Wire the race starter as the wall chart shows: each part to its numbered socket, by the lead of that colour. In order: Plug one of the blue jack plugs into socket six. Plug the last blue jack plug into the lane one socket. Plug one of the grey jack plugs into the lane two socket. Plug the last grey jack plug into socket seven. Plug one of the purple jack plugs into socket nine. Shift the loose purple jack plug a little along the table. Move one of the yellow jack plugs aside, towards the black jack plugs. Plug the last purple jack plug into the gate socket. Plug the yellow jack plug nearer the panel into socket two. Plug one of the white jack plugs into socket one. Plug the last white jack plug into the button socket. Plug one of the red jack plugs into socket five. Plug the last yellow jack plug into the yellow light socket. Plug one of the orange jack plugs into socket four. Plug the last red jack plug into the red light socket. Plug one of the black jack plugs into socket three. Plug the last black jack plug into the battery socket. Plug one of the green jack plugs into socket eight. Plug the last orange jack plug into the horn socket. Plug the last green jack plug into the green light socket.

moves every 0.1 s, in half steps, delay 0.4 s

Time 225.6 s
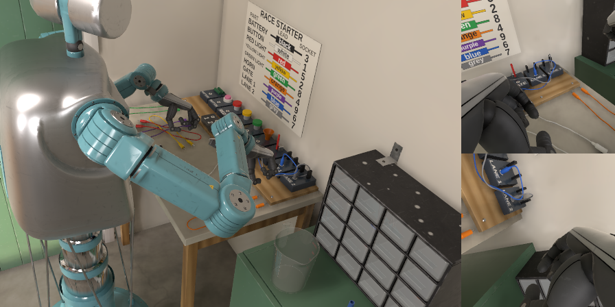C535 R544703504526591467579500561012t518528607i517566608m506544575e515668432 L480699558521586454409500459012t517472607i517434608m506456574e387697581

R500518500e492552510 L500518500e508528512
Re493530507
hold
hold
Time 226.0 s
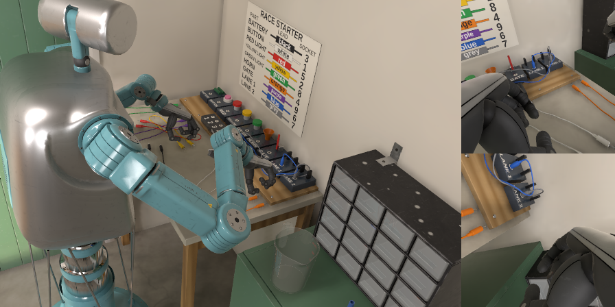C535 R544712504526591467579500561012t518528607i517566608m506544575e514683434 L480709558521586454409500459012t517472607i517434608m506456574e387706582

hold
R500502500
L501502502
L504506514498490501500
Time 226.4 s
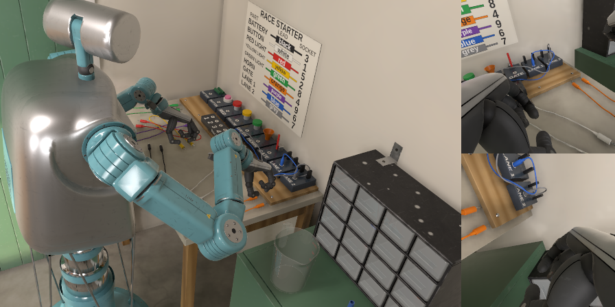C535 R544714504526591467579500561012t518528607i517566608m506544575e513690435 L480710558521586454409500459012t517472607i517434608m506456574e388710584

L517514544498472504500e501500497
L526526581495450508500e505502497
L529534617494428509500e510504493
L522542648494410506500e512508490
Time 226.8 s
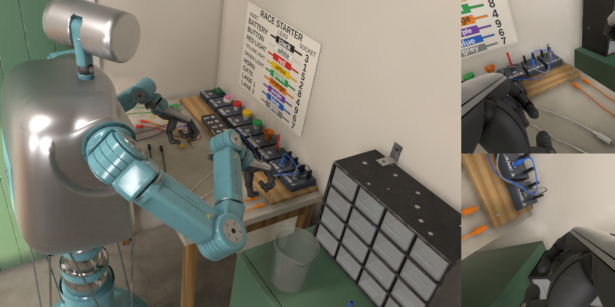C535 R544714504526591467579500561012t518528607i517566608m506544575e513690435 L480711558521586454409500459012t517472607i517434608m506456574e388710584

L506546670496396505500e513508487
L485546679500388500500e515508486
L463540674504390495500e512508485
L447534656509398492500e512508485
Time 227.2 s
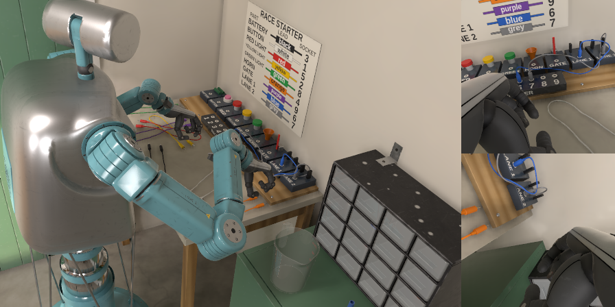C535 R544714504526591467579500561012t518528607i517566608m506544575e513690435 L486717579534586462434493425012t517472607i517434608m506456574e389710583

L439526630513410491500e513506487
L441518600516426492500e511504491
L451510568515446493500e509504492
L470504539509468496500
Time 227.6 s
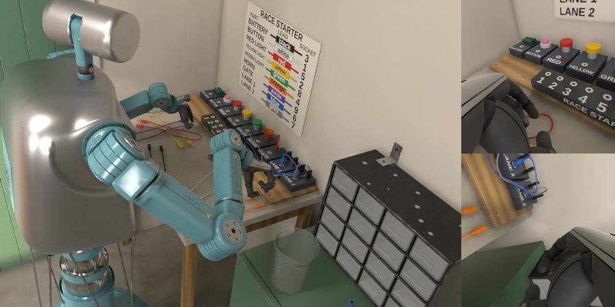C535 R544714504526591467579500561012t518528607i517566608m506544575e513690435 L482726617552585497507492401012t517472607i517434608m506456574e392712580

L488502515
hold
hold
hold
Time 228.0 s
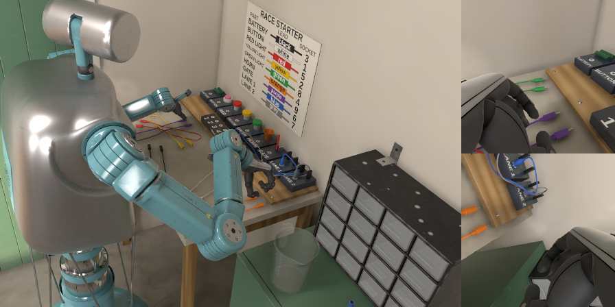C535 R544714504526591467579500561012t518528607i517566608m506544575e513690435 L471729637551581530552499415012t517472607i517434608m506456574e394713578

L501512502
L504524502
L508540505
L510548508
L509542506
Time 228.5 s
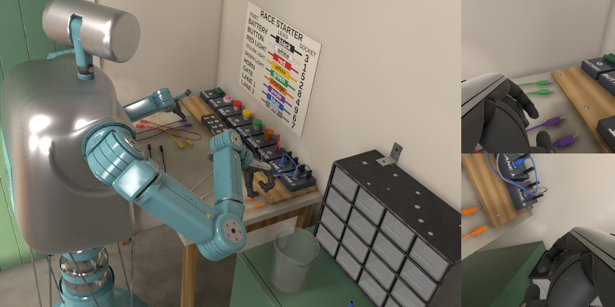C535 R544714504526591467579500561012t518528607i517566608m506544575e513690435 L470729639550580533555500416012t517472607i517434608m506456574e394713578

L505528504502498499500
hold
L500504500500500500500
hold
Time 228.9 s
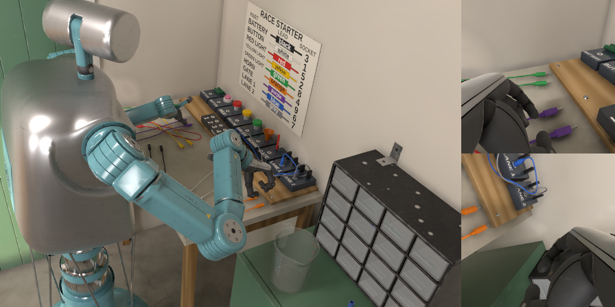C535 R544714504526591467579500561012t518528607i517566608m506544575e513690435 L472738640549581532555500416012t517472607i517434608m506456574e395714577

hold
hold
hold
hold
hold
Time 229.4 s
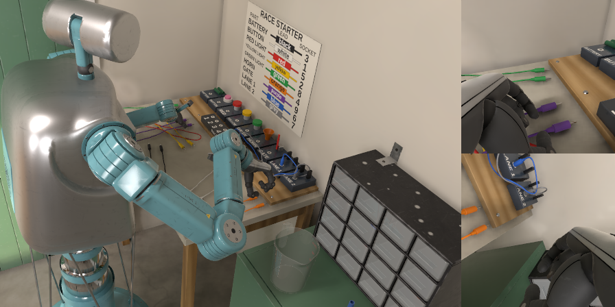C535 R544714504526591467579500561012t518528607i517566608m506544575e513690435 L472741640549580533555500417012t517472607i517434608m506456574e396714576

hold
L504502507498500501500
L511504514498500504500
L519510519497500507500e524490518
L522516519497502507500
L519522519496502505500
L514524515
L508520509
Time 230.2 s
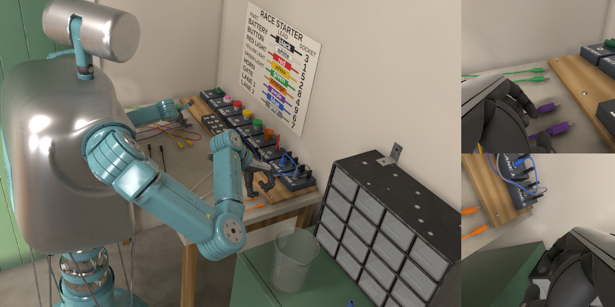C535 R544714504526591467579500561012t518528607i517566608m506544575e513690435 L473741642548581532555500417012t517472607i517434608m506456574e397714577

L504514502
L503512501
L500512500
L498506501
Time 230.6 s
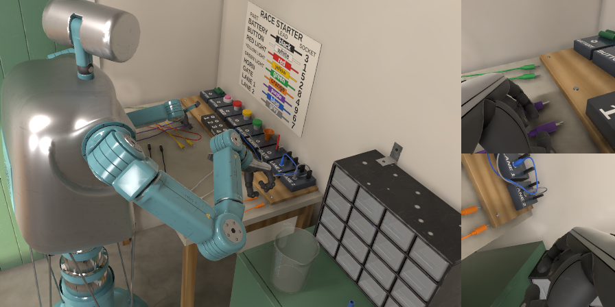C535 R544714504526591467579500561012t518528607i517566608m506544575e513690435 L477746646546584530555500416012t517472607i517434608m506456574e403712579

L498504501
hold
hold
hold
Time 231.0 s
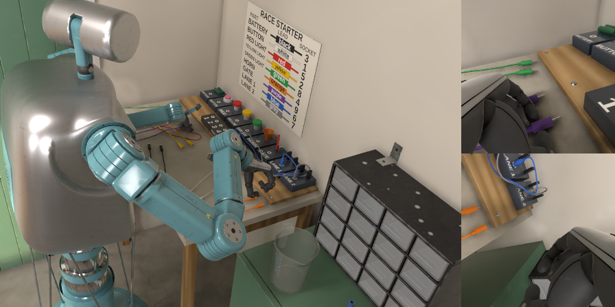C535 R544714504526591467579500561012t518528607i517566608m506544575e513690435 L478748646546584530554500416012t517472606i517434607m506456574e403712579

Lt500495500i501505500
hold
hold
Li500505500
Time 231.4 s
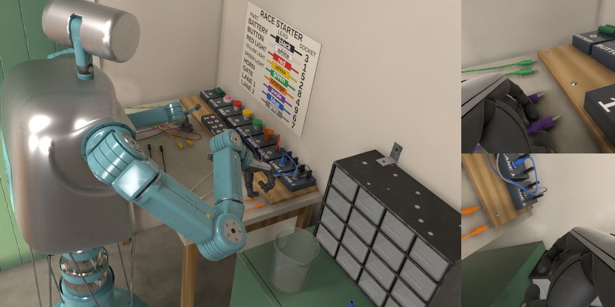C535 R544714504526591467579500561012t518528607i517566608m506544575e512690435 L478748646546584530554500416012t518472606i517434607m506456574e403712579

hold
Lt499498500i500505500
Lt499497500i500505500
Lt499500500i500501500
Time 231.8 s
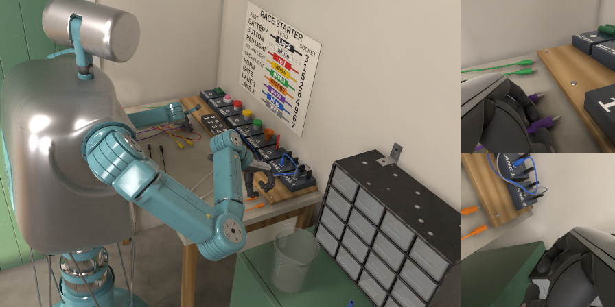C535 R544714504526591467579500561012t518528607i517566608m506544575e513690435 L478749646546584530554500416005t519468606i518439607m506456574e403712579

Lt500497498i501503498m500500498
Lt500493496i501506496m500500497
Lt500492496i501507496m500500497
Lt500492496i501508496m500500497
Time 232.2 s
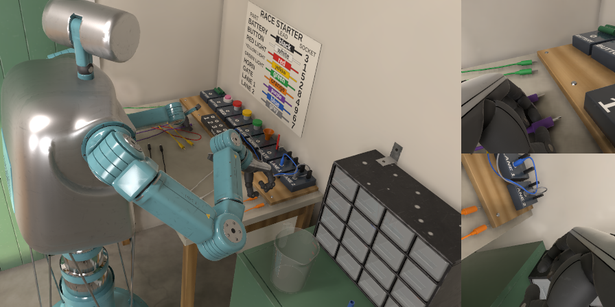C535 R544714504526591467579500561012t518528607i517566608m506544575e513690435 L478748646546584530554500416002t518467607i518443608m506456574e403712579

Lt501491496m500500497
Li502509496m500500497
Lm500500497
L500498500
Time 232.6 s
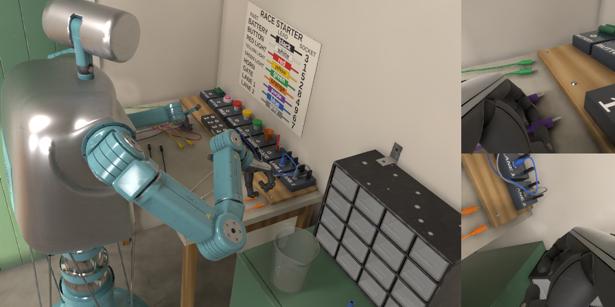C535 R544714504526591467579500561012t518528607i517566608m506544575e513690435 L478749646546584530555500416000t518465605i519444607m507456571e403712579

L500488500m500500497
L502472496t500492497i500508496m500500497
L507454488t500496498i500505497m500500497
L514446481495512508500i500504498m500499498
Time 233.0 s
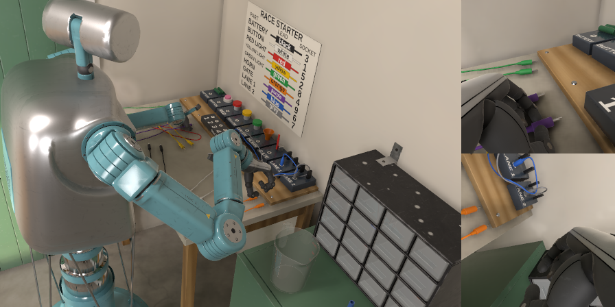C535 R544714504526591467579500561012t518528607i517566608m506544575e513690435 L478749646546584530555500416000t518465606i519444608m507456567e403712579

L520446475490530518500e502486529
L525450469489542527500e505478540
L529456464487550532500
L532462460490552535500t501495498i501505497
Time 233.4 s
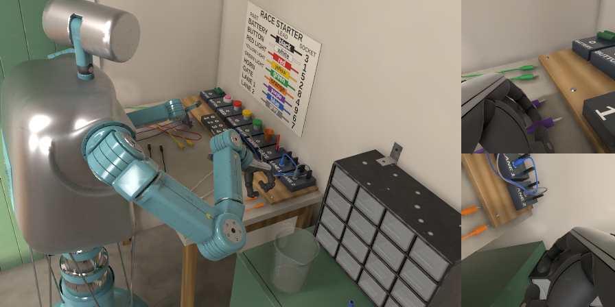C535 R544714504526591467579500561012t518528607i517566608m506544575e513690435 L478743645546584530555500416000t518465606i519444608m507456564e404712579

L535468458493554538500t501494497i501506496
L538474459498554537500t501495498i501505497
L537478457501554535500t501494497i501506496
L538480456504554536500t501496499i501504498
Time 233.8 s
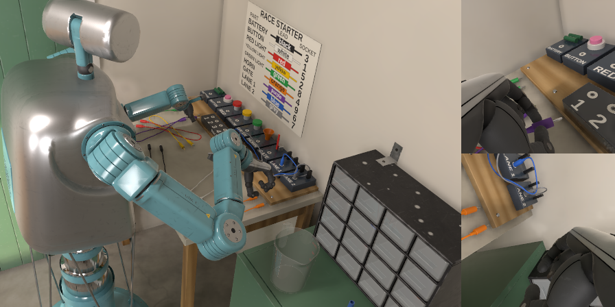C535 R544714504526591467579500561012t518528607i517566608m506544575e513690435 L483733637536593511529501404001t518465606i519444608m507455563e405708586

L538484456507552536500
L539486453510552534500
L538488452515554531500t500496498
L538490452520554530500
